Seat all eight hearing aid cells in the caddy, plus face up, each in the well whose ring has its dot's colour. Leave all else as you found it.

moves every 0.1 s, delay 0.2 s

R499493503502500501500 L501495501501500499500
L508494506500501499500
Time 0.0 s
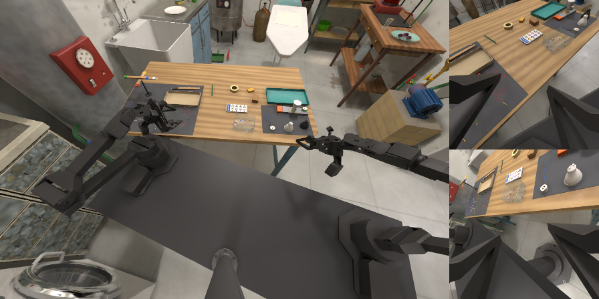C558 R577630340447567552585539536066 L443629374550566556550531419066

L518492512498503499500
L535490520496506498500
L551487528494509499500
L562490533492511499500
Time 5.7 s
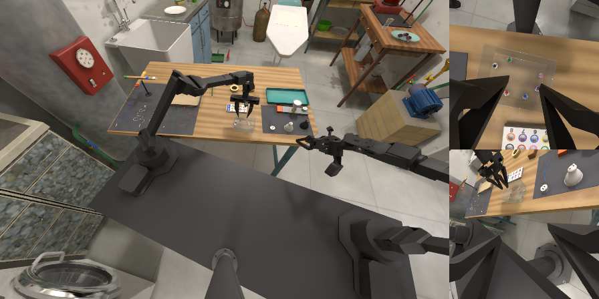C558 R577629340447567552585540536066 L522656401491595471404499526050

L505487519
hold
hold
hold
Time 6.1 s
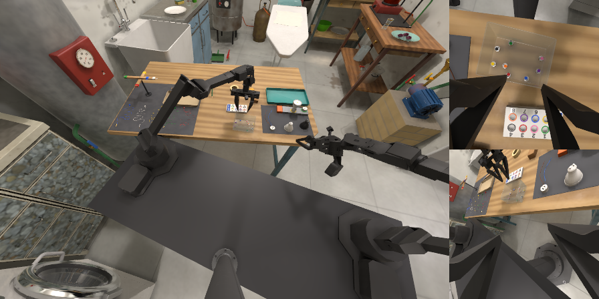C558 R577629340447567552585540536066 L523654409490595470404498526050

L503490504
hold
hold
L504484500504490496497
L505480496507480495492
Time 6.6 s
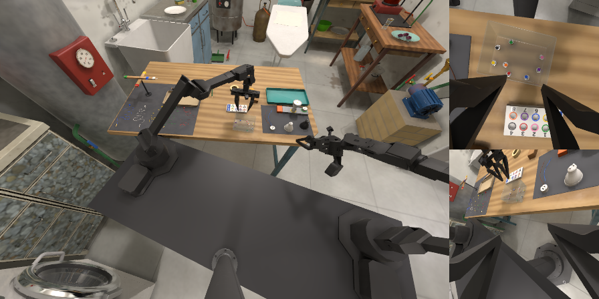C558 R577629340447567552585540536066 L523654409490595470404498526050

L506477494509467494500
L507473493511459493495
L507477491509453492500
L507481490508450491495
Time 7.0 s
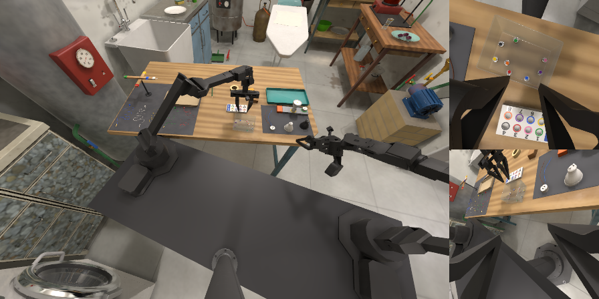C558 R577629340447567552585540536066 L523654408497596474400498503037

L506482489506448490500
L506482490504448489495
L506483490502448488500
L506483490501448487495
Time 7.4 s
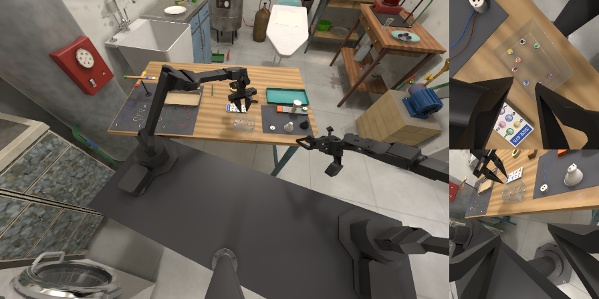C558 R577629340447567552585540536066 L524654405513598484415503448027

L506484489499448485500
L507485488498449484500
L508489487496452483500
L510495488496457483500
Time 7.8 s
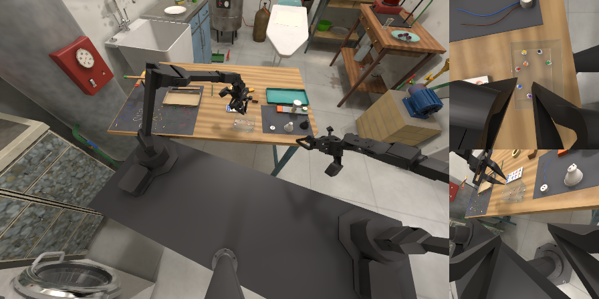C558 R577629340447567552585540536066 L524654403529596496459509409022

L513508491497468487500
L517519496498480491497
L518522499500491494497
L516524501500497497500
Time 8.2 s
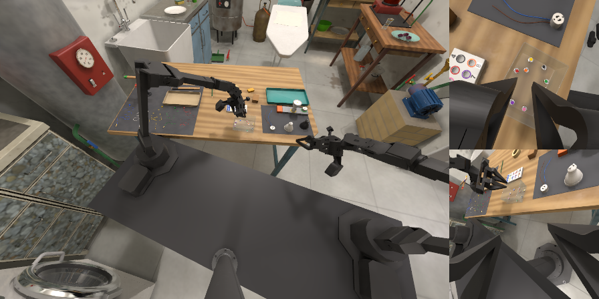C558 R577629340447567552585540536066 L526656399540591507502506400022

L513516501
L512507501
L511499502
hold
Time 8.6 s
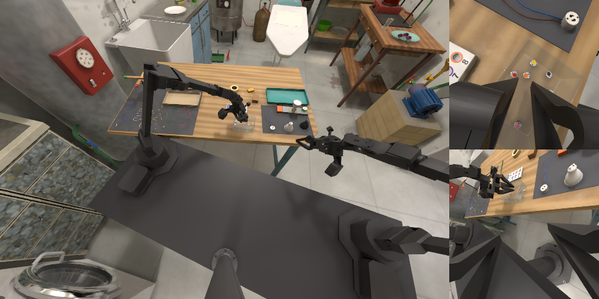C558 R577629340447567552585540536066 L529666399542591509510505401019

hold
hold
hold
hold
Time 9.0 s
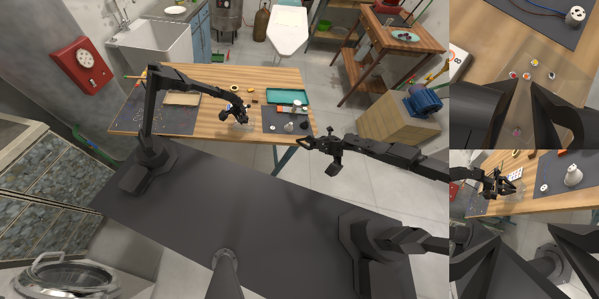C558 R577629340447567552585540536066 L530668399542591509510505401019

hold
L512492501
L515494501502500498500
L517495500
L517495499
L515496500502501497500
L512498501
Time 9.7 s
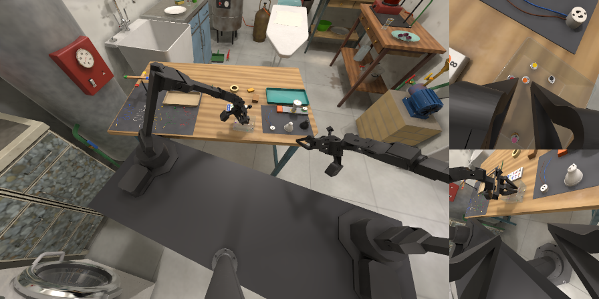C558 R577629340447567552585540536066 L532669399541591509511505401019

L508501502501500498500
L504504502500500499500
L503502502
L504498502500500499500
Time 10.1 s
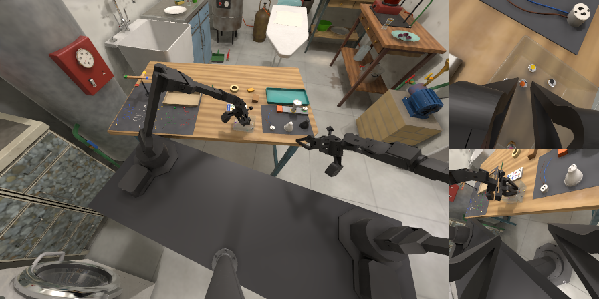C558 R577629340447567552585540536066 L533672398541591509511505401019

L503497502501500499494
hold
L503497502501500499495
hold
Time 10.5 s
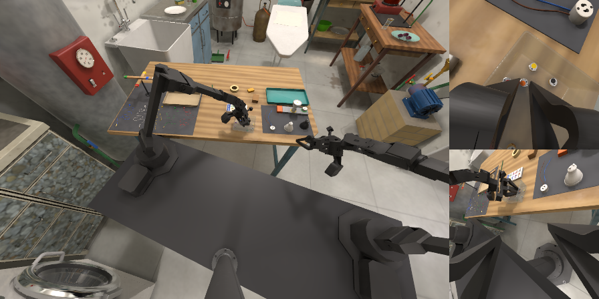C558 R577629340447567552585540536066 L533672398541591509510505401013

L503497502500500499496
hold
hold
hold
L499477503502499498500
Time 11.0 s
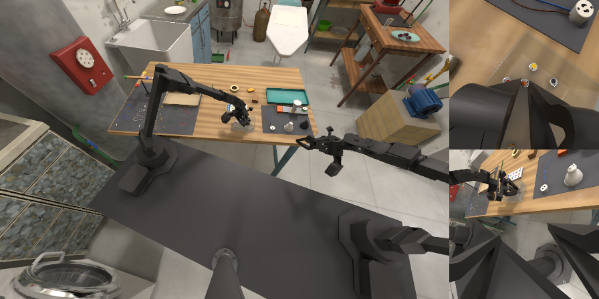C558 R577629340447567552585540536066 L533672398541591509511505401011

L495458503502499497500
L487440502503499496500
L484427504
L486433515503498493500
L492447527502497491500
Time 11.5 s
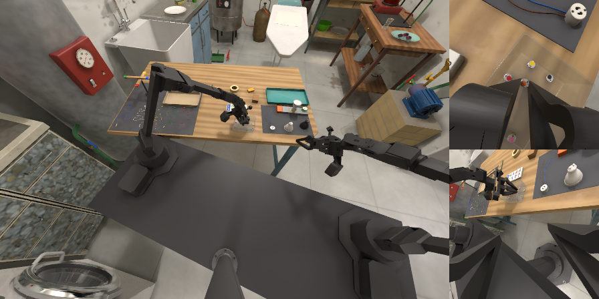C558 R577629340447567552585540536066 L531664398541591509510505401011

L499470541502496489500
L505489551502495488500
L510502556502494488500
L512514555502494490500
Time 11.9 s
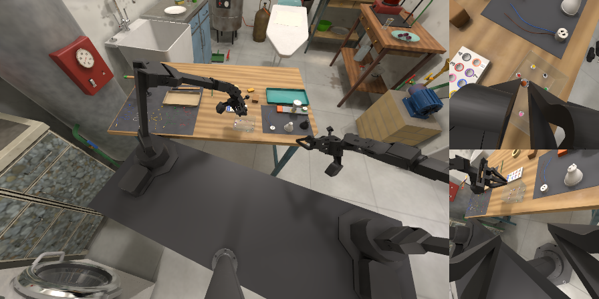C558 R577629340447567552585540536066 L527653404546588510512505401011

L512517550502494491500
L511515544503495492500
L508512534
L505509525
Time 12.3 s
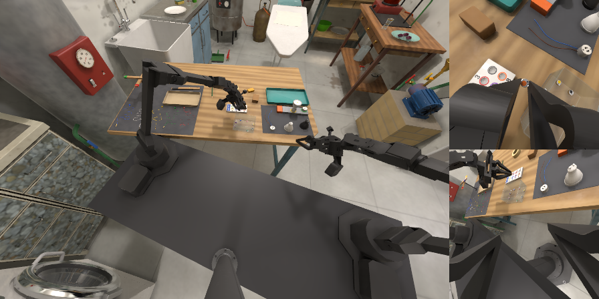C558 R577629340447567552585540536066 L529660419553584514518505402011

L502507516
L500504510501499498500
L500499507
hold
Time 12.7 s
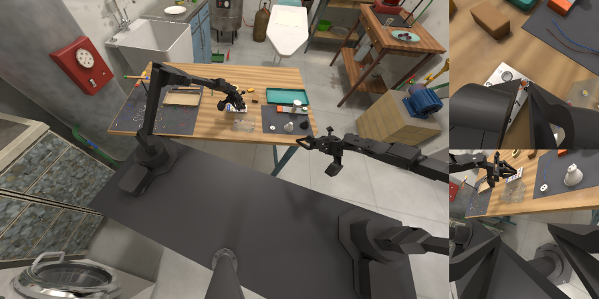C558 R577629340447567552585540536066 L529667425554583515520505402011

L501494505
hold
hold
hold
hold
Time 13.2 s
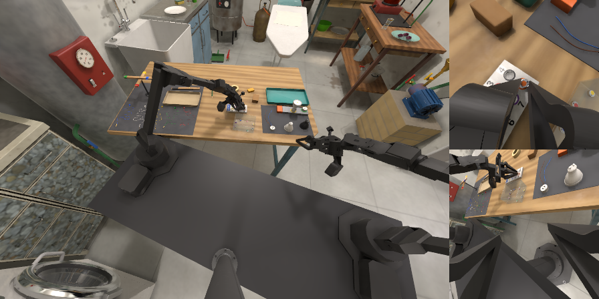C558 R577629340447567552585540536066 L529668426554583515520505402011

L502494505
L502495505502499499500
L502495505
L502495505
L502497503501499499500
L502499502
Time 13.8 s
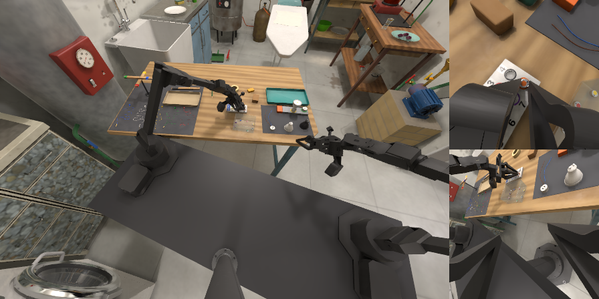C558 R577629340447567552585540536066 L529668426554583516520505402011

L502499502500499499500
hold
hold
hold
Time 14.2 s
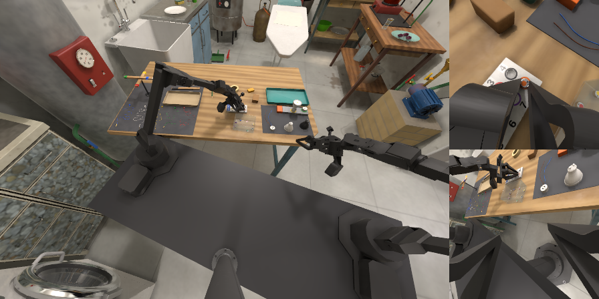C558 R577629340447567552585540536066 L529669426554583516521505402011

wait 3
L502496501501500500510
L502496501501500500503
L504492501501500499500
L507486500502501498500
L509482500502501497500
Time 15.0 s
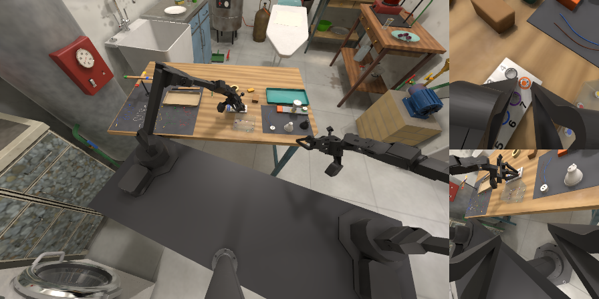C558 R577629340447567552585540536066 L529669426554583516521505402014

hold
L509482500503501497505
L508481502
L508481503503500497500
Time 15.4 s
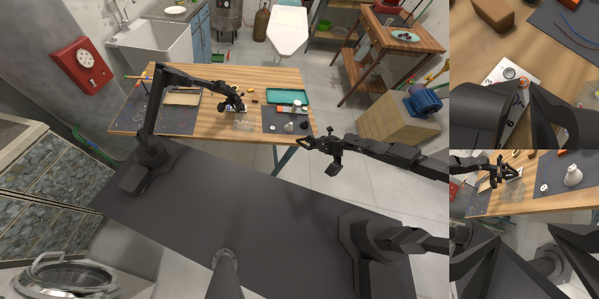C558 R577629340447567552585540536066 L529669426554583516521505402014

hold
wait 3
L508470505504500495500
L509459506505500494500
L509447502505503496500
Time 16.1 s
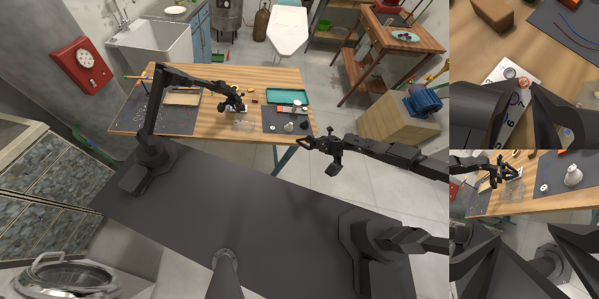C558 R577629340447567552585540536066 L529669426553583516521505402019

L508441497505507498500
L508442489507518503500
L509448482510530507500
L508464477511542510500
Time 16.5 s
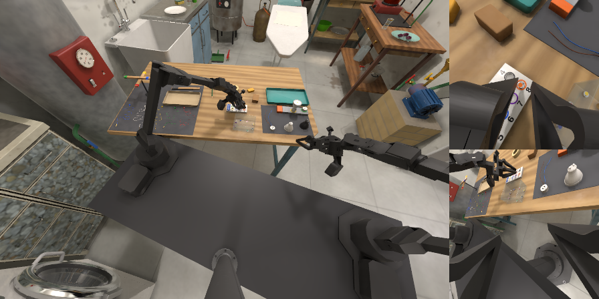C558 R577629340447567552585540536066 L529663425554583516519506402019

L506480475510549512500
L505487475509552512500
L504492475507552512500
L505491475507553511500
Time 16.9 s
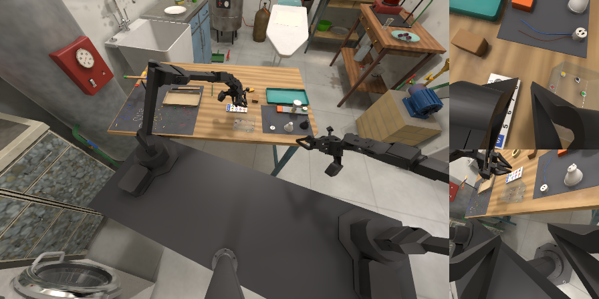C558 R577629340447567552585540536066 L530655418546589500472515405019

L507488475506553510500
L507487475505553509500
L507488475503553508500
L508488474501553507500
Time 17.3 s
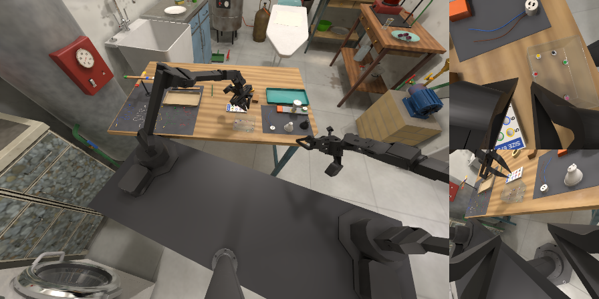C558 R577629340447567552585540536066 L530656410527595484423512438019

L508489474500551507500
L508492470499548506500
L507498466499542506500
L505508467499531504500
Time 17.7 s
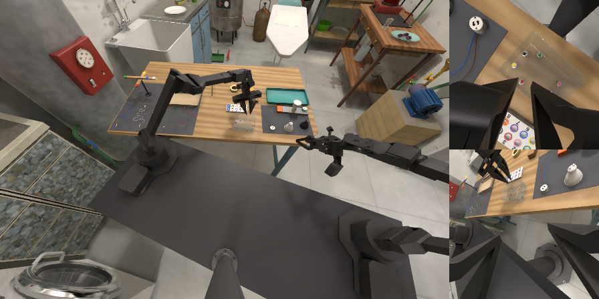C558 R577629340447567552585540536066 L531655402505596474401503490019

L502517472499520503500
L501521481
L499522488
L500516493500502499500
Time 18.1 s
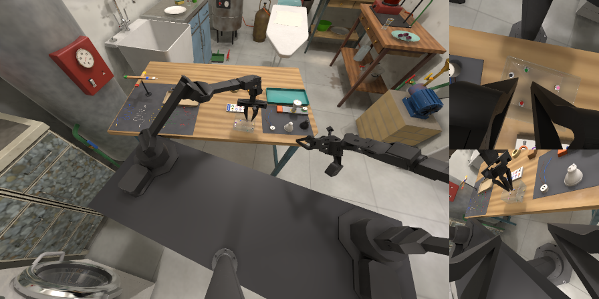C558 R577629340447567552585540536066 L531660392491596472403497524019

L501509495
L502503496
hold
hold
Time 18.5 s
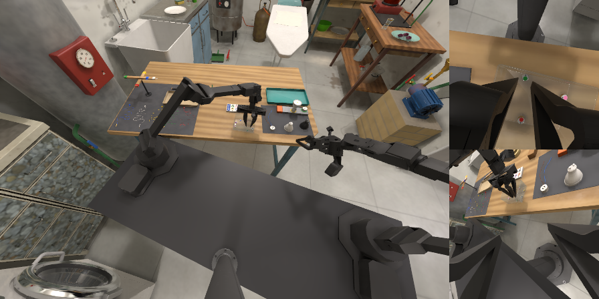C558 R577630340447567552585540536066 L530666390489595472403497526019

hold
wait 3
L504492497501501497500
L505492496501501496500
L504499494501501497500
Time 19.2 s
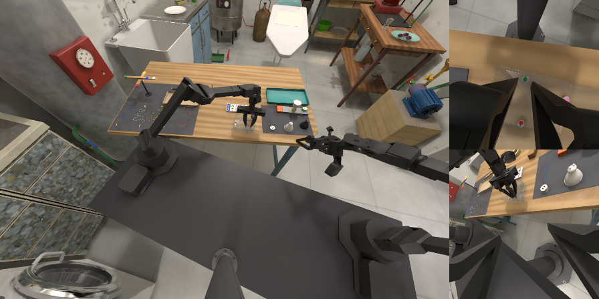C558 R577630340447567552585540536066 L530667390489595472403497526019

L503505494501501498500
L501507496500501499500
L500507498500500500500
hold
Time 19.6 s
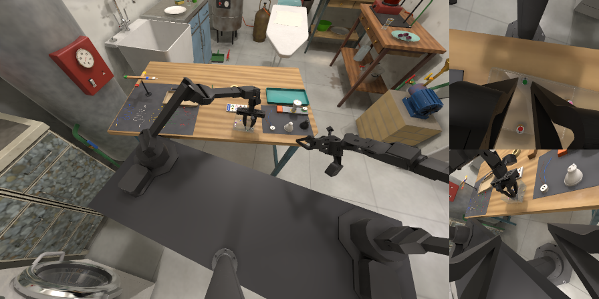C558 R577630340447567552585540536066 L530670388490595472403497526019

hold
L500503499500500500494
hold
L500501500500500500495
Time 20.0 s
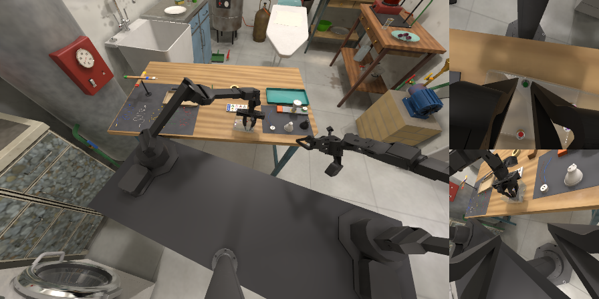C558 R577629340447567552585540536066 L530671388490595472403497526019

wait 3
L500499500500500500497
L500499500500500500497
L500499500500500500497
L500499500500500500497
L500499500500500500497
L503486504501500499497
L507464511502499496497
L510447517503498496497
